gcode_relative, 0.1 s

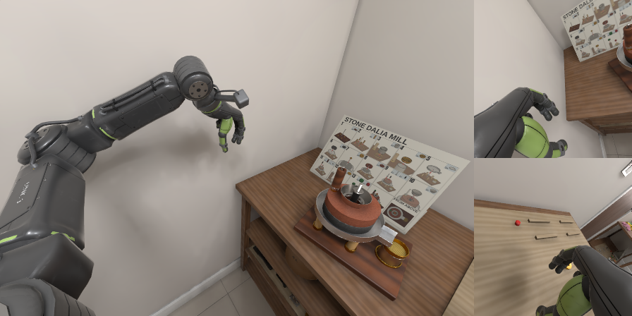R 468 -523 131, 1 0 -100, 18 -98 0, 62, tips 15 8 124, 24 85 126, 7 85 125, -10 40 66, -22 39 60. L 516 278 328, -1 0 -100, -100 10 1, 40, tips 15 -19 125, 24 -74 125, 6 -74 125, -10 -40 66, -22 -39 59. Base. Head 28 36. Camera 100 40 619, 72 38 -58, 47 -89 0

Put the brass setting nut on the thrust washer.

T1 G91 G1 X-8.3 Y-20.5 Z-6.3 A0.1 B0.0 C-2.9 S62.7
